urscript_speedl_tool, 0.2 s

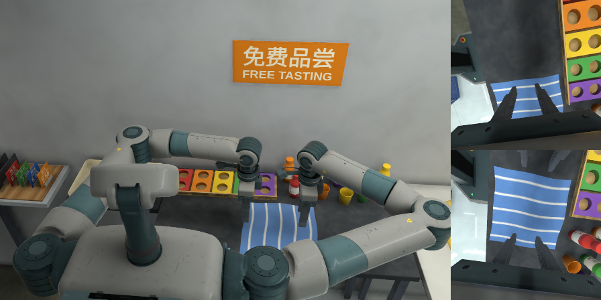R 237 990 868, -1 100 1, 11 -1 99, 51. L 54 991 889, -1 100 1, 12 -1 99, 49. Base. Camera 1076, -1 63 77, 100 1 0

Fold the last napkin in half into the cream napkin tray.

speedl(in_tool([-0.028, -0.005, 0.118, 0.00, 0.00, 0.00]), a=5) # right
rq_move(154) # right
speedl(in_tool([-0.031, -0.005, 0.114, 0.03, 0.02, 0.00]), a=5) # left
rq_move(157) # left
set_base([0.000, 0.000, 0.00])
